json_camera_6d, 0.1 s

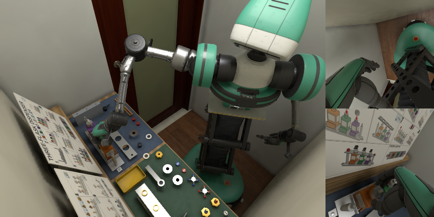R -282 162 972, 1 65 76, -97 -17 16, 37, tips 15 20 124, 24 71 126, 5 72 125, -10 42 59, -22 40 53. L 585 179 1183, -66 -1 75, -70 -38 -61, 96, tips 15 12 123, 21 -106 124, 4 -106 125, -13 -107 122, -28 -104 102. Base. Camera 1846, 0 -66 -76
{"right": {"position": [-0.282, 0.162, 0.972], "rotation": [-0.234, 0.743, -0.627, -0.972, -0.170, 0.161], "gripper": 0.037, "thumb": [0.015, 0.020, 0.124], "index": [0.024, 0.071, 0.126], "middle": [0.005, 0.072, 0.125], "ring": [-0.010, 0.042, 0.059], "little": [-0.022, 0.040, 0.053]}, "left": {"position": [0.585, 0.179, 1.183], "rotation": [-0.291, 0.926, -0.239, -0.696, -0.377, -0.611], "gripper": 0.096, "thumb": [0.015, 0.012, 0.123], "index": [0.021, -0.106, 0.124], "middle": [0.004, -0.106, 0.125], "ring": [-0.013, -0.107, 0.122], "little": [-0.028, -0.104, 0.102]}, "base": [0.000, 0.000, 0.000]}

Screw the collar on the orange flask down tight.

{"right": {"position": [-0.282, 0.162, 0.971], "rotation": [0.224, 0.736, -0.638, -0.974, 0.177, -0.137], "gripper": 0.037, "thumb": [0.015, 0.022, 0.124], "index": [0.023, 0.072, 0.126], "middle": [0.006, 0.073, 0.125], "ring": [-0.010, 0.041, 0.063], "little": [-0.022, 0.039, 0.056]}, "left": {"position": [0.585, 0.179, 1.183], "rotation": [-0.291, 0.926, -0.239, -0.697, -0.376, -0.611], "gripper": 0.096, "thumb": [0.015, 0.012, 0.123], "index": [0.021, -0.106, 0.124], "middle": [0.004, -0.106, 0.125], "ring": [-0.013, -0.107, 0.122], "little": [-0.028, -0.104, 0.102]}, "base": [0.000, 0.000, 0.000]}
